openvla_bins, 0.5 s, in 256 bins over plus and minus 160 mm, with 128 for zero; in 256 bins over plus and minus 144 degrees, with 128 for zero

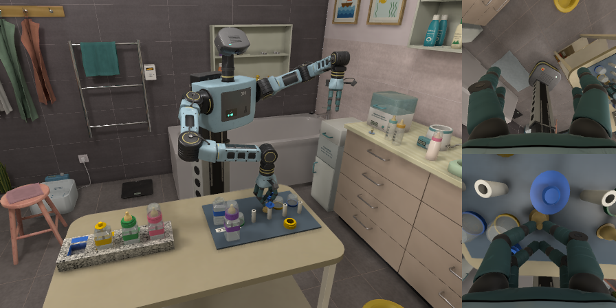R 146 199 1236, 0 91 42, -94 15 -32, 6, tips 19 -10 131, 19 12 132, -19 6 130, -19 -6 130. L 506 -243 1435, 0 91 42, -30 40 -86, 112, tips 19 66 131, 19 -66 131, -19 -66 131, -19 66 131. Base. Camera 757, 0 -91 -42

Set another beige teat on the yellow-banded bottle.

103 62 86 128 128 128 0 128 128 128 128 128 128 128 128 128 128 128 128 128 128 128 128 128 128 255 128 128 128 128 128 128 128 128 128 128 128 128 128 128 128
